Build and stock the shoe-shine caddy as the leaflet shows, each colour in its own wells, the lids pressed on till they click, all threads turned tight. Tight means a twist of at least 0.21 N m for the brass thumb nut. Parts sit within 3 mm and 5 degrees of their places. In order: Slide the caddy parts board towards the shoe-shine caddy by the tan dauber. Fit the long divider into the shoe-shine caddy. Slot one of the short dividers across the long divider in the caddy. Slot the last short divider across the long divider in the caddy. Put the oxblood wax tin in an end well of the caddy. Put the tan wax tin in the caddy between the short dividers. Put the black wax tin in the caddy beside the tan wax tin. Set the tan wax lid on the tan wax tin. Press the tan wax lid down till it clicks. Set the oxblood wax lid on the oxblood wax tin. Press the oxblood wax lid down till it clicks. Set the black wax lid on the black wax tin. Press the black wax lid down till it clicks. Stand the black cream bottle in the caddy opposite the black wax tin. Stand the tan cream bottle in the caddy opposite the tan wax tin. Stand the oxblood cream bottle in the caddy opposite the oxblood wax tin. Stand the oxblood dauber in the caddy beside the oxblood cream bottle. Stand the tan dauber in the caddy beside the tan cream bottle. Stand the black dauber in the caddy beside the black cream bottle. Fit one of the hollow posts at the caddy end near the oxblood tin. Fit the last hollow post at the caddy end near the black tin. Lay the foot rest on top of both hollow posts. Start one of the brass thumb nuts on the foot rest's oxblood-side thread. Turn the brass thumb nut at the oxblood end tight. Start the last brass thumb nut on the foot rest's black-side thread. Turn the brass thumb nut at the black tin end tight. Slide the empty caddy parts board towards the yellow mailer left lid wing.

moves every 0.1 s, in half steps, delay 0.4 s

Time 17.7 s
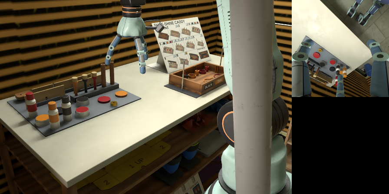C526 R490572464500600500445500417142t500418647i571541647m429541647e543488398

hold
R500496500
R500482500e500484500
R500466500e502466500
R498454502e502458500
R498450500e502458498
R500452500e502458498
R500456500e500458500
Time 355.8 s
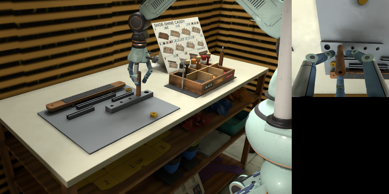C526 R495612519500600500405500470032t500476647i521512647m479512646e559495494

hold
Rt500505500i496497500
Rt500505500i495498500m504498500
Rt500505500i496498500m504498500
Rt500505500i495498500m504498500
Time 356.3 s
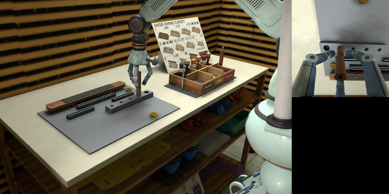C526 R495613519499600500405499470031t500477647i520512647m480511646e558496494

Rt500501500i499500500m502499500
Rt500505497i493495496m507496496
Rt500511494i486491491m514492492
Rt500515492i481488488m519489488
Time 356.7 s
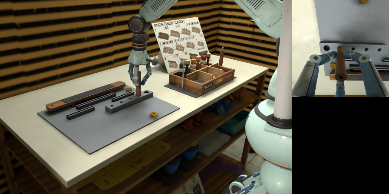C526 R495613519499600500405499470019t500483647i515509647m484509647e558496494

Rm517490489
Ri482490489m517490490
hold
hold
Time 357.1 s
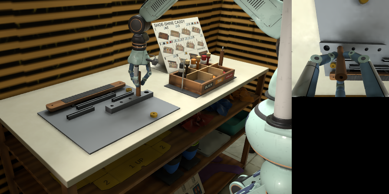C526 R495613519499600500405499470016t500485646i514508647m486508646e558496494

R500484500
R500466500
R504454503
R511448506500502500500
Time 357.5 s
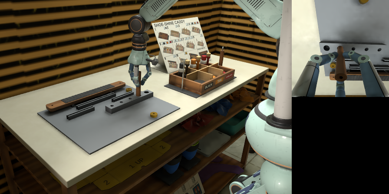C526 R495613519499600500405499470014t500485646i513508646m487508645e558496494

R533446519500504500500
R557448532500504498500
R571448541500506500500
R577450544498506500500
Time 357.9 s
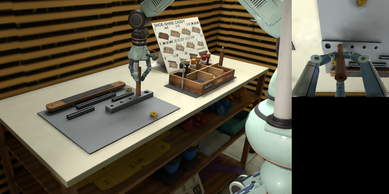C526 R495607519499600500405499470014t500485646i513508646m487508646e561493493

R578448547498506498500
R578450547500506498500
R578450547500506498500
R579450545500506498500
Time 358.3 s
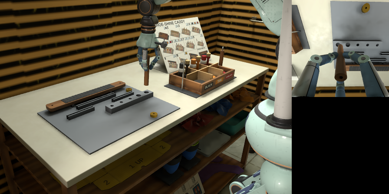C526 R506595525499600500404499474014t500485646i513508646m487508646e571484493

R575452544500506498500
R571454543500506498500
R562462537
R555468532500504498500
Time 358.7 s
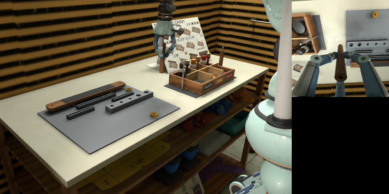C526 R521586534499600499403499477014t500485646i513508646m487508646e584476492

R545478528
R536488522500502500500
R523498515
R514506509
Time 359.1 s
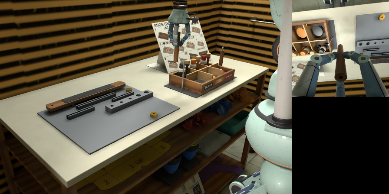C526 R537575544500600499402499482014t500485646i513508646m487508646e594472491

R505508503500500498500
hold
hold
hold
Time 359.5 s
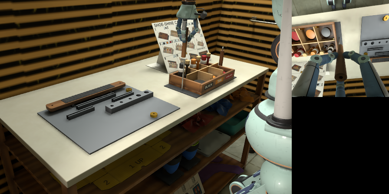C526 R546571549499600499401499484014t500485646i513508646m487508646e598470490

Ri482489489m516490491
hold
hold
hold
R500502500
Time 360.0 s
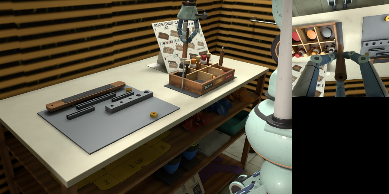C526 R547572550500600499401500484014t500485646i513508646m487508646e598471490

hold
R500502500498500498500
R500504500
R500506502
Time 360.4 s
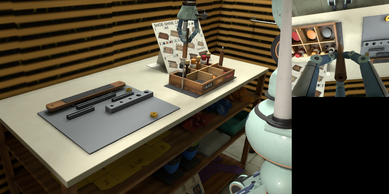C526 R547572550500600499401500484014t500485646i513508646m486507646e598471490

R500506500
R500506500
R500506500
R500506500
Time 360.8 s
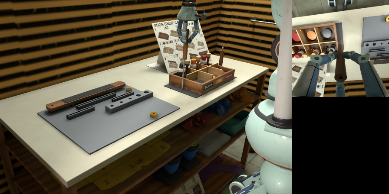C526 R547573550501600499401501484014t500485646i513508646m486507646e597471491

R500508500
R500510500
R500510500
R500510500
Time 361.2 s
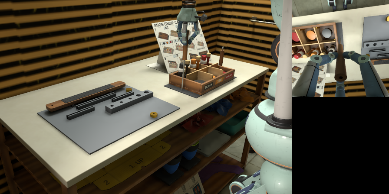C526 R547575550501600499401501484014t500485646i513508646m486507646e596471492

R500512500
R500512500i483488489
R500500500
hold
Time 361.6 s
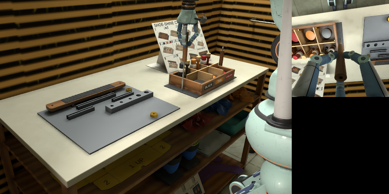C526 R547577550501600499401501484014t500485646i513508646m486507646e596472492

hold
hold
hold
hold
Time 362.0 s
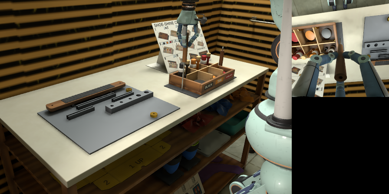C526 R547577550501600499401501484014t500485646i513507646m486507646e596472492

hold
hold
R500502500
R500504500
hold
R500508500
R500512500
R500514500
R500514500
R500500502
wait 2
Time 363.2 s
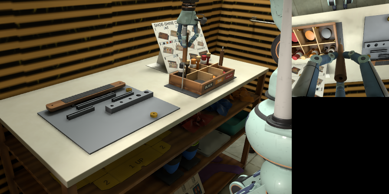C526 R547577550501600499401501484014t500485646i513507646m487507646e596472493

hold
hold
hold
R500490498
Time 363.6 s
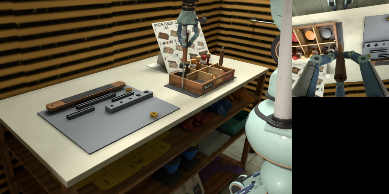C526 R547577550501600499401501484014t500485646i514507646m487507646e596472493

R500478498
R500476500
R500482500
R500490500
hold
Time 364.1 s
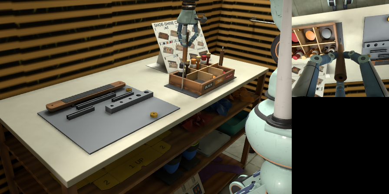C526 R547576550501600499401501484014t500485646i514507646m486507646e596472492

hold
hold
hold
hold
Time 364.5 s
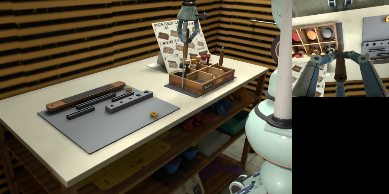C526 R547573550501600499401501484014t500485646i514507646m486507646e597471491

R498500500500502502500
R498502500502502502500
R500502500502500502500m516492490
R500504500
R500506500
R500506500
R500506500
R500508500
